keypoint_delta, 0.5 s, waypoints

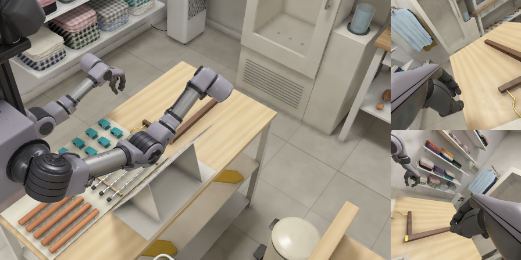R 81 1099 1214, -10 97 22, -16 -24 96, 0, tips 15 44 124, 21 54 126, 5 51 125, -11 40 63, -27 38 56. L -268 1271 1427, 7 100 -3, -54 1 -84, 14, tips 15 -31 124, 21 -58 125, 5 -62 125, -11 -40 66, -27 -38 60. Base. Camera 2231, 4 73 69, 100 -5 0

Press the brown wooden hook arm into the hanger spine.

R442579552516503459525510461t500503499i500498499m500498499r500500500l500500500 L550500476498501517484501492t500491500i499507500m500510500r500500500l500500501 B500500500
